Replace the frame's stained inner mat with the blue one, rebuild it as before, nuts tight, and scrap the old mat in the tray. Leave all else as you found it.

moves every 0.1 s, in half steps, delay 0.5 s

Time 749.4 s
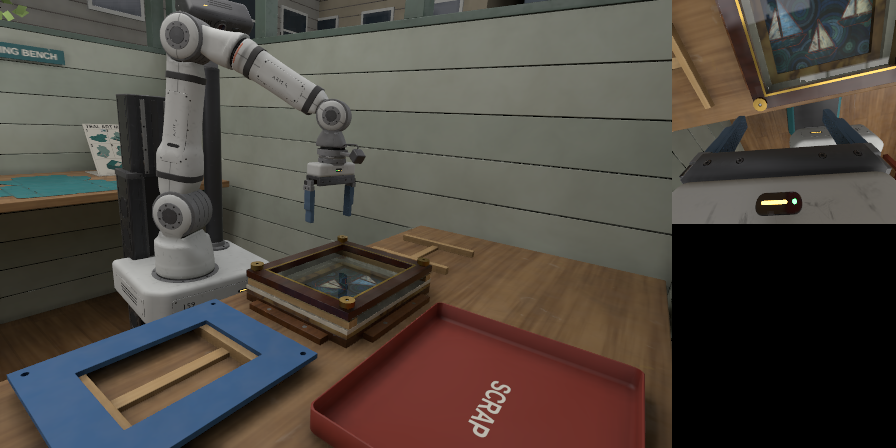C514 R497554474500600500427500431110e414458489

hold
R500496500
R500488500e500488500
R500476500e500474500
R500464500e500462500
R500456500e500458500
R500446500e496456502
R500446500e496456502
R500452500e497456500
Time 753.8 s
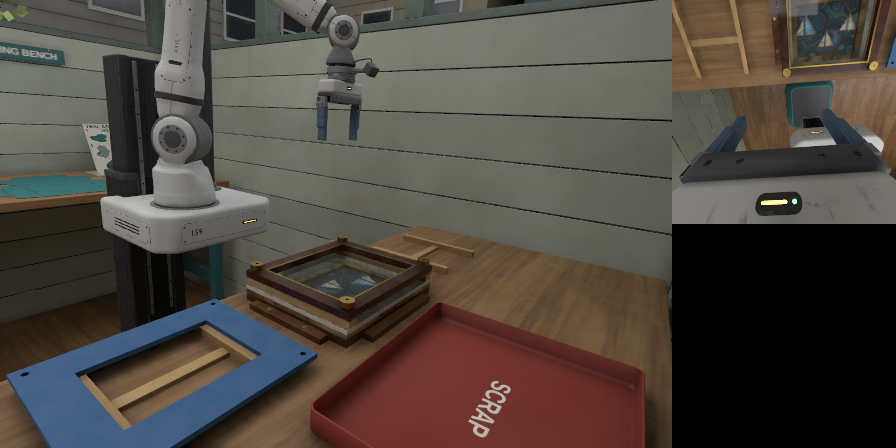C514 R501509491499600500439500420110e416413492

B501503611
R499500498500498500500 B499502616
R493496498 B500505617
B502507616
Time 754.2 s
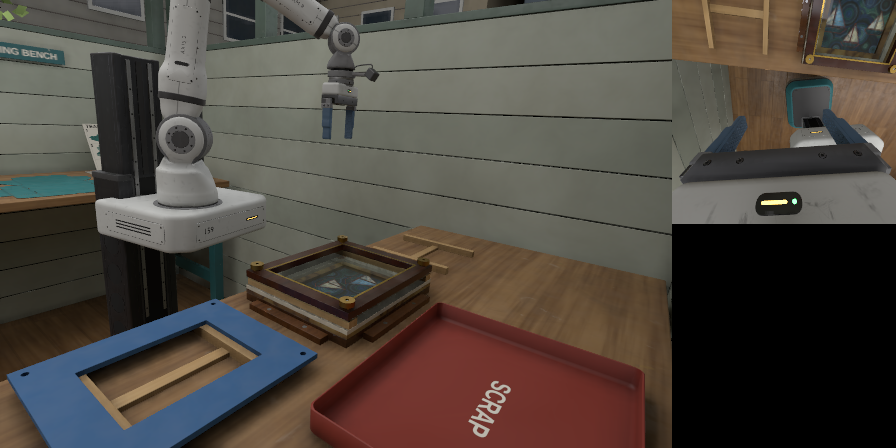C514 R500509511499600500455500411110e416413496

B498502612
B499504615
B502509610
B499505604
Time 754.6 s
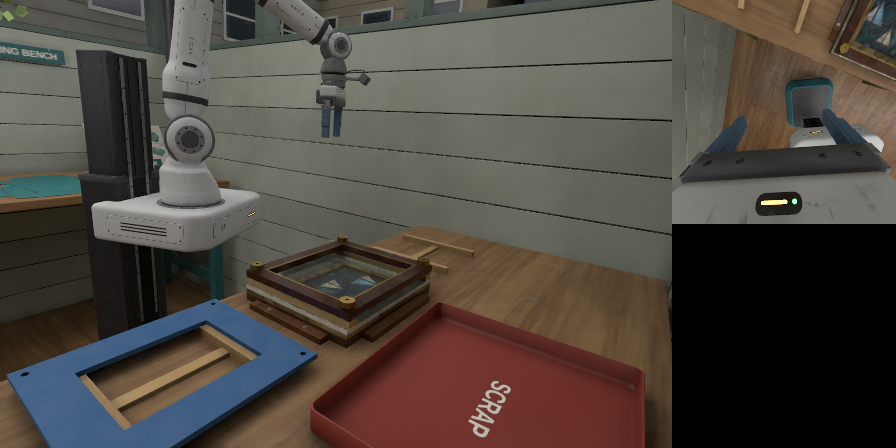C514 R493508537500600500482500402110e418413503

B498503604
B502508602
B502507599
B498502590
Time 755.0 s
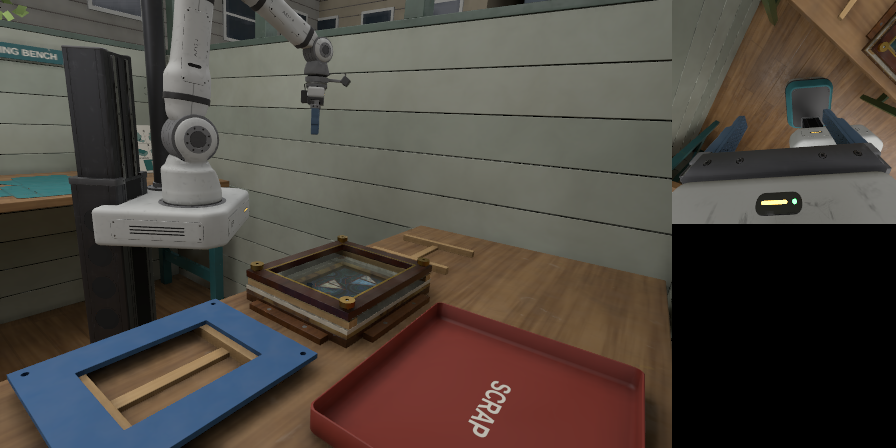C514 R481508559500600500506500400110e417413507

R495490479 B501504594
B502508588
B499502578
B498502577
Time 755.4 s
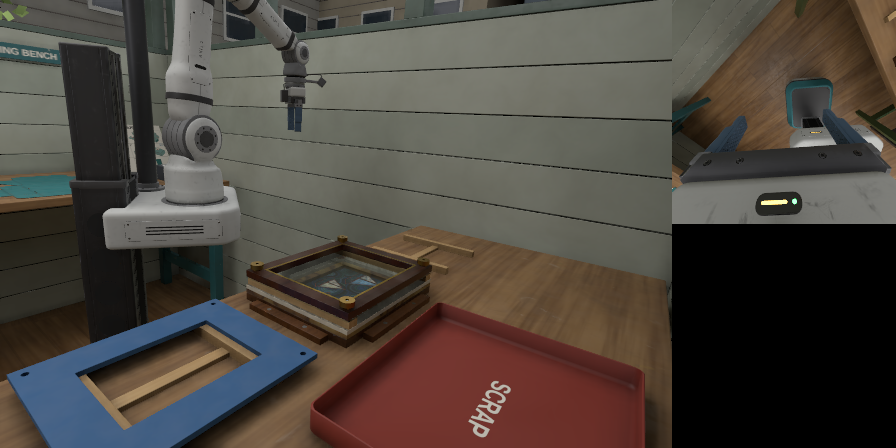C514 R462509585500600499534499406110e414413514

B501506572
B498504565
R502500497 B497502560
B498505555
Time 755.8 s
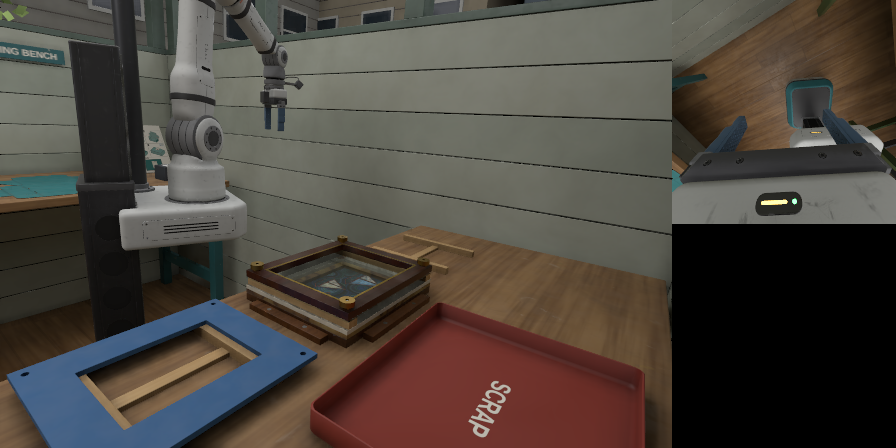C514 R445510597500600499552499414110e412413517

B498505549
B497503542
B498504536
R500500500500502500500 B499505529
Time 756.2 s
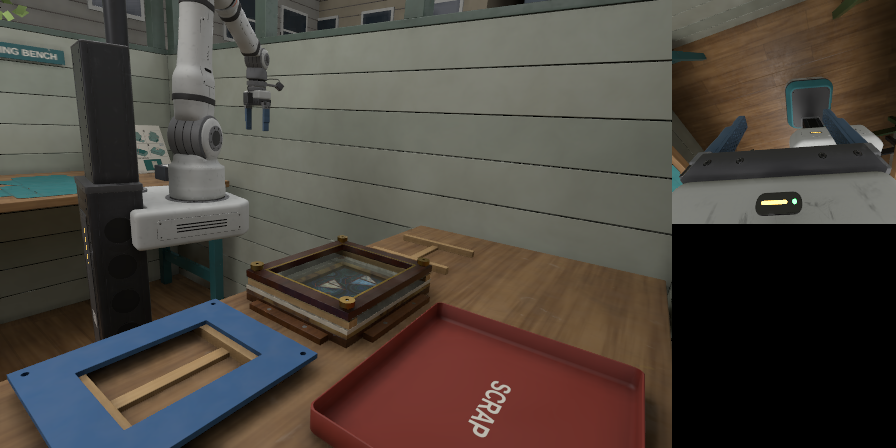C514 R427509603500600499567499426110e409413520

B499505521
R503498497 B497504514
B491505508
B482505507
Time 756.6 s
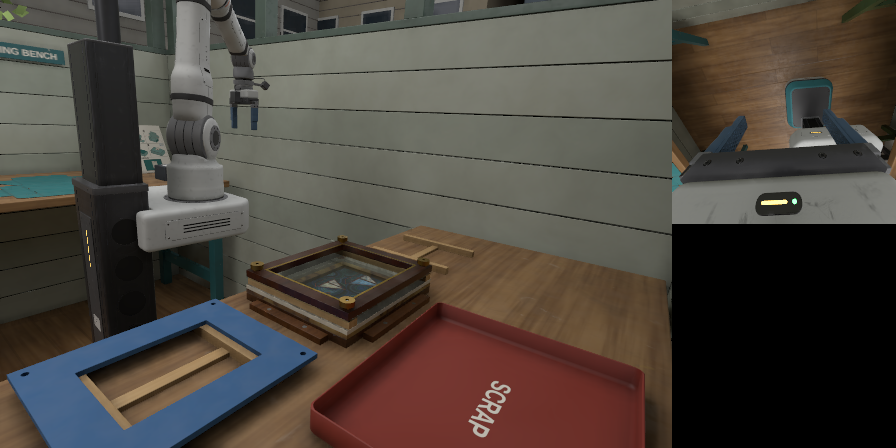C514 R416509605500600500574500433110e407413521

B472505507
B463504509
B456503511
B451502511
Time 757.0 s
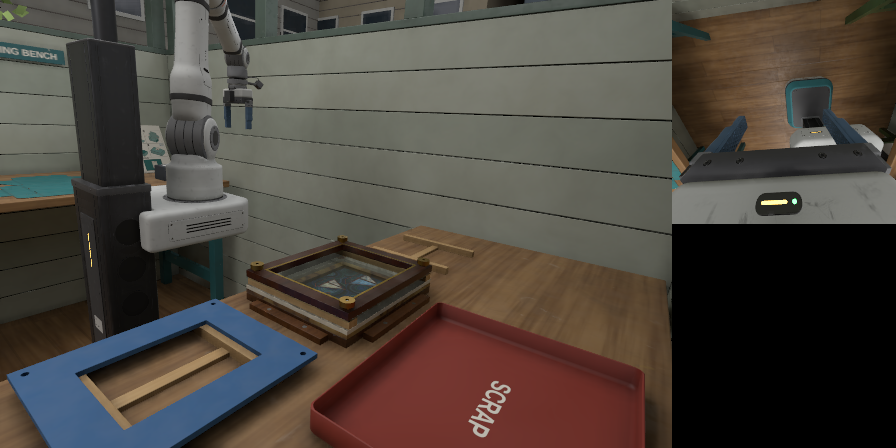C514 R413509606500600499576500435110e406413521

R501500499 B448502511
B448502511
B449501511
B452501511
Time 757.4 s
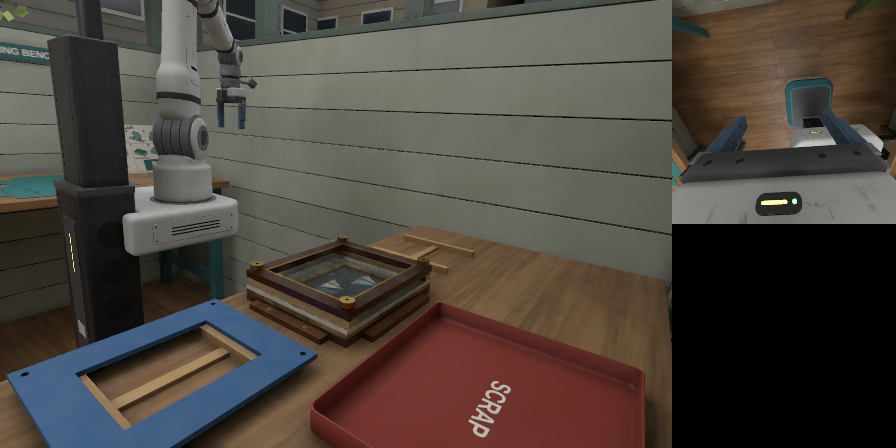C514 R405509596500600499575500434110e396413510

B458500511
B466500511
B476500511
B486500511
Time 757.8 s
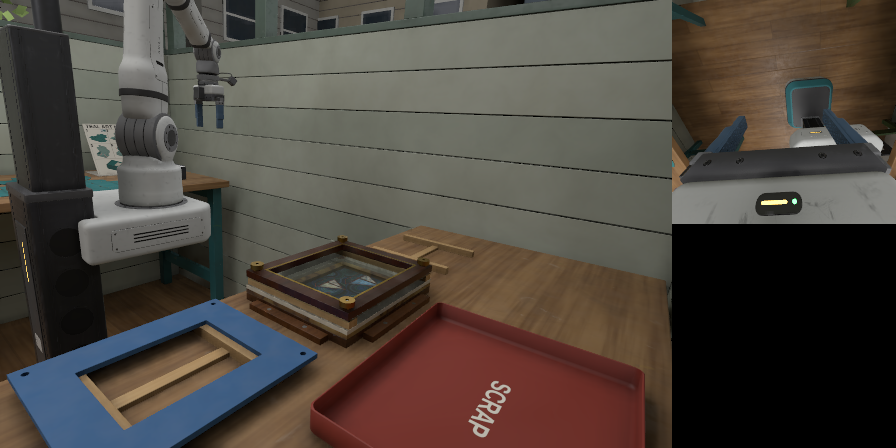C514 R393509582500600499575500434110e386413497

B495500509
B499500500
B500499486
B500499469
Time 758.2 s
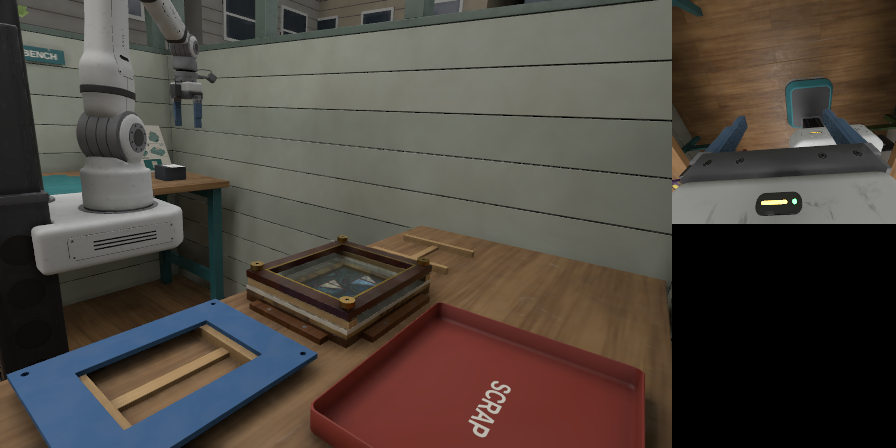C514 R380509567500600500575500434110e373413482

B501499450
R503500500 B501499433
B499500418
B499499407
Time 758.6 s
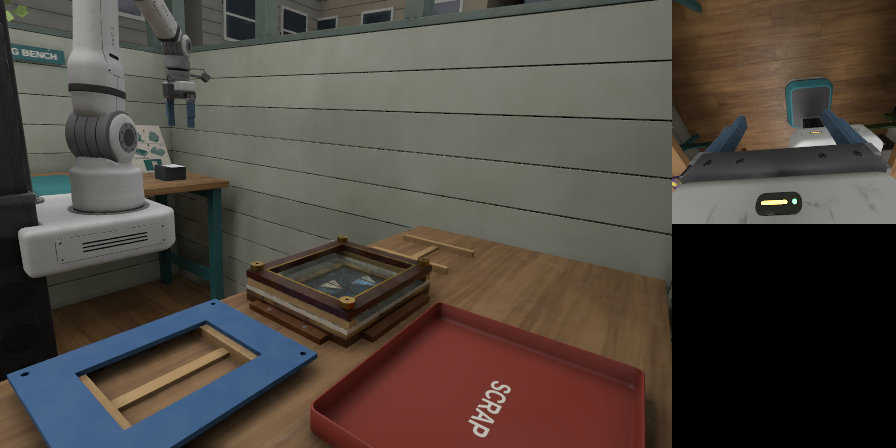C514 R378509566500600499576499435110e371413481

R500500500 B500498399
B500499392
R501500498500502500500 B498500387
B500497388
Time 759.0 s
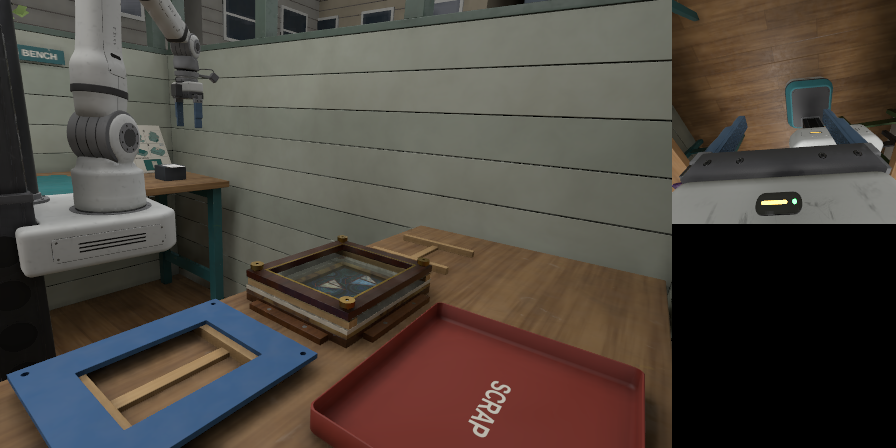C514 R387509564500600499571500429110e373413481

B502495390
B498499393
B500497401
B502493413
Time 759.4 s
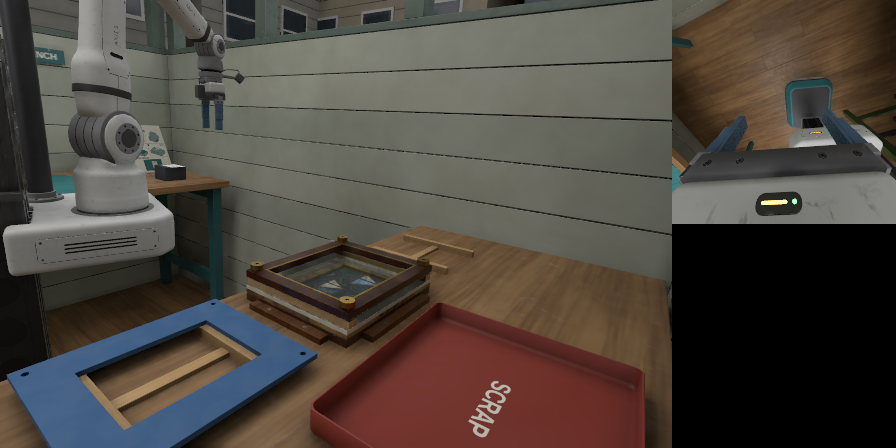C514 R407509557500600499555500416110e376413478

B499495421
R492500506 B498496430
B500492447
B500492458
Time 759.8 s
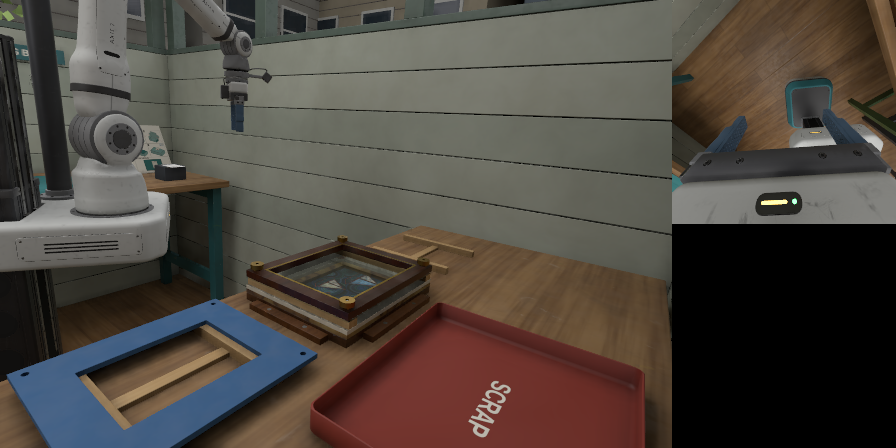C514 R428509543500600499530499405110e380413473

R500500502500498500500 B500493471
hold
R502500498
R500500500
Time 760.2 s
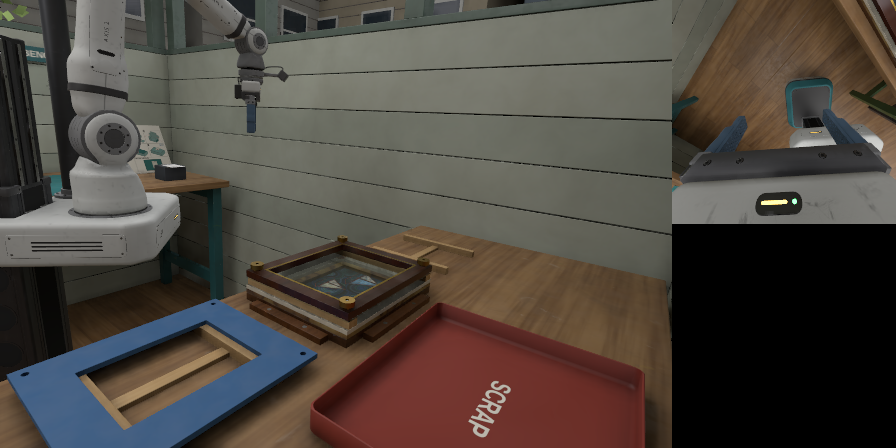C514 R440509533500600499516499401110e382413472

hold
hold
hold
hold
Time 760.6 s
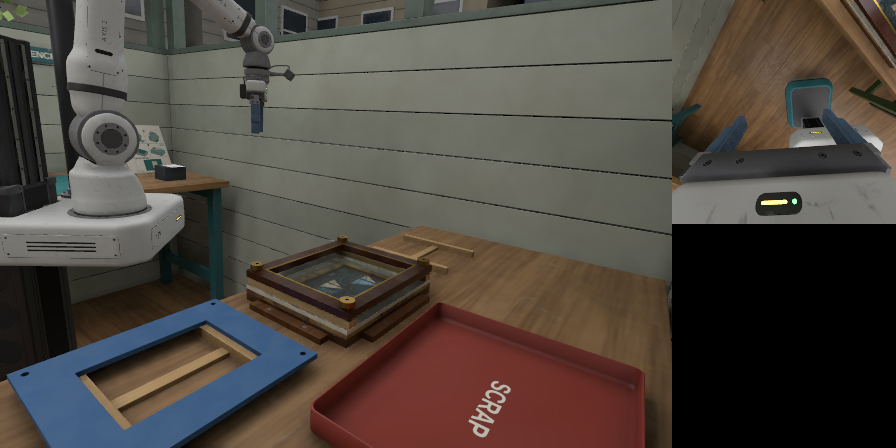C514 R446509527500600499510500400110e382413470

hold
hold
hold
R504512478500522500460 B500500500
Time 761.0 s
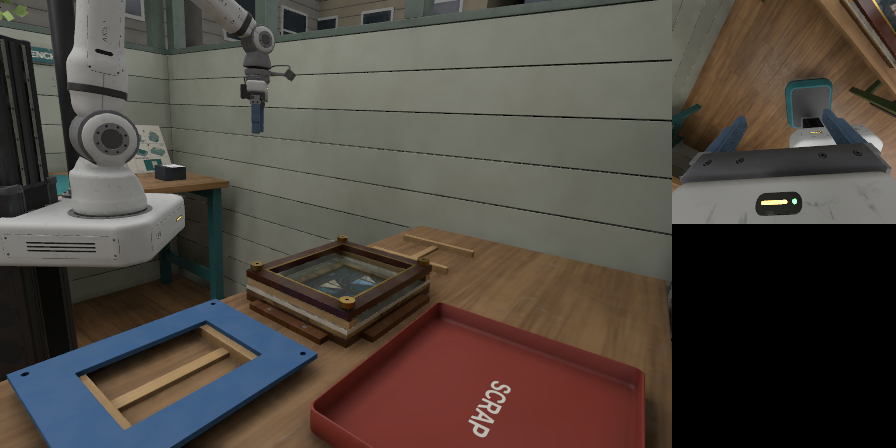C514 R445509527500600499510499400110e382413470

R510526451500548500460
R516540423500574500460
R519548407500592500460
R522554399500602500460
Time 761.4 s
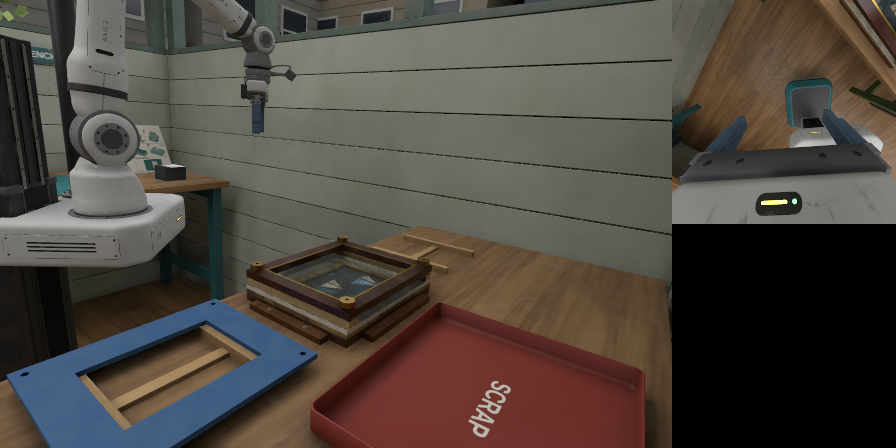C514 R446509527500600499510499400110e382413470

R522556395500604500460
R522556393498604500463
R522556393498604500500
R522556395498606500500
